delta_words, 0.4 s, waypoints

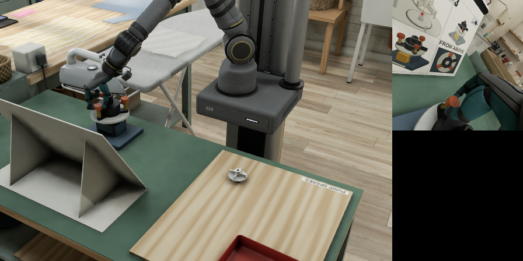R -293 678 1211, 1 100 1, -99 1 -15, 11, tips 14 23 104, 13 54 105, 6 37 54. Base. Camera 811, 0 53 85, 100 -1 0

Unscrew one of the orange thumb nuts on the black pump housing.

R away 1 tipnear 1 ccw 53 close 11t499513497i502486495m500501499 B500500500
